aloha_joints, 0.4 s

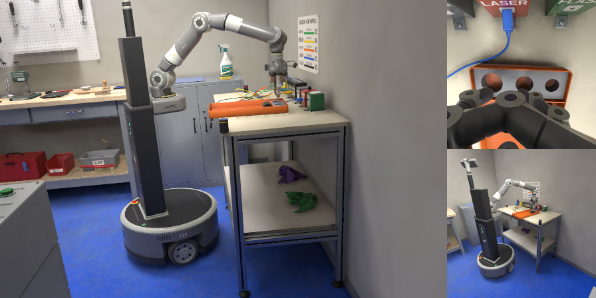R joints 41 39 2 72 -25 82 50, 560 -421 945, -1 0 -100, -39 -92 1, 38, tips 0 -60 172, 30 -49 55, 0 1 177, -30 -50 52. Torso joints 661. Base. Camera -406 -2128 1274, 33 89 -30, 93 -37 -8
[0.719, 0.675, 0.037, 1.256, -0.444, 1.438, 0.877, 0.25, 0.000, -0.060, 0.172, 0.030, -0.049, 0.055, 0.000, 0.001, 0.177, -0.030, -0.050, 0.052, 0.661, 0.000, 0.000, 0.000]

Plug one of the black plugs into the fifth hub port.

[0.719, 0.676, 0.037, 1.256, -0.444, 1.437, 0.877, 0.37, 0.000, -0.060, 0.172, 0.030, -0.010, 0.027, 0.000, 0.022, 0.181, -0.030, -0.007, 0.024, 0.661, 0.000, 0.000, 0.000]
